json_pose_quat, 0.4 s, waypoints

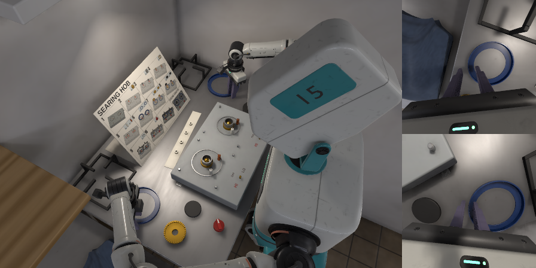R 374 -547 15, 0 -1 -100, 73 -68 1, 22. L 520 178 38, 0 0 -100, 29 -96 0, 38. Base. Camera 184 416 1032, 20 -55 -81, -94 -33 -1
{"right": {"position": [0.374, -0.547, 0.015], "rotation": [0.003, 0.917, 0.400, 0.001], "gripper": 0.022}, "left": {"position": [0.520, 0.178, 0.038], "rotation": [0.001, -0.989, -0.148, -0.001], "gripper": 0.038}, "base": [0.000, 0.000, 0.000]}

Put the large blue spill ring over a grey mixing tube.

{"right": {"position": [0.374, -0.547, 0.016], "gripper": 0.000}, "left": {"rotation": [0.001, -0.989, -0.148, 0.000]}}
